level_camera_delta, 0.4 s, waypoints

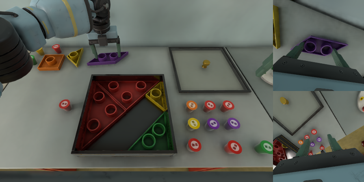R 349 241 216, 0 100 0, 90 0 -43, 60. L -131 388 476, 0 100 0, 100 0 10, 93. Base. Head 0 55. Camera 420, 0 82 58, 100 0 0

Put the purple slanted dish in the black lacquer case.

R500500500 L507461464500501500490 B500500500 E499500
